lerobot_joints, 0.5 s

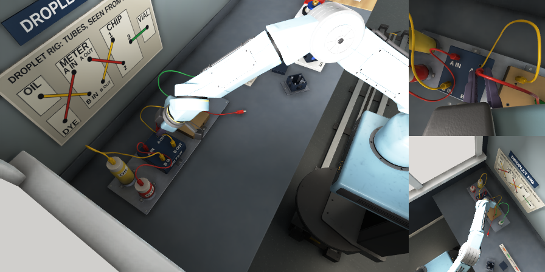R joints -18 53 24 70 -50 31 23, 706 382 936, 51 29 -81, 49 -87 0, 12. Torso joints 494. Camera 351 620 1545, 32 -41 -85, -84 -54 -6
{"j1.pos": -18.4, "j2.pos": 53.5, "j3.pos": 24.3, "j4.pos": 70.4, "j5.pos": -50.3, "j6.pos": 31.1, "j7.pos": 22.7, "grip.pos": 17, "t1.pos": 494.1}

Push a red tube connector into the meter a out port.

{"j1.pos": -18.7, "j2.pos": 52.8, "j3.pos": 22.9, "j4.pos": 73.4, "j5.pos": -50.5, "j6.pos": 28.2, "j7.pos": 25.5, "grip.pos": 0, "t1.pos": 494.1}
